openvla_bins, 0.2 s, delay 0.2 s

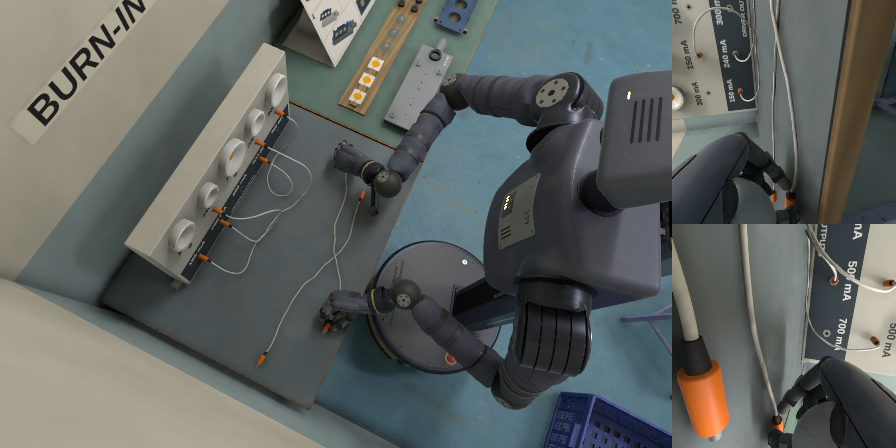R 35 -210 1238, 4 -54 84, -99 -14 -5, 7, tips 13 32 125, 15 64 126, 7 44 74, -10 41 66, -22 39 60. L -17 255 1071, -51 79 35, 81 58 -11, 7, tips 13 -32 124, 15 -64 126, 6 -43 74, -10 -40 66, -22 -39 60. Base. Camera 1105, 6 -33 -94

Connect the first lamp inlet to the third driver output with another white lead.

128 128 128 128 128 128 0 128 130 128 128 126 128 128 128 128 128 128 128 128 128 128 128 128 128 128 128 128 0 128 127 128 128 130 128 128 128 128 128 128 128 128 128 128 128 128 128
